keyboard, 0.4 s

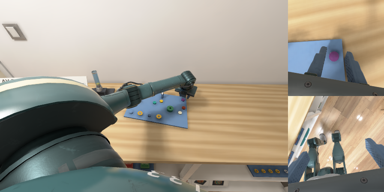R 377 160 19, 0 100 0, 69 0 -72, 110. L 259 507 567, 23 89 40, 87 -1 -49, 36. Base. Head 46 42. Camera 556, 0 67 74, 100 0 0

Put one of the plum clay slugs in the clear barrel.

L> f20 w2 x23
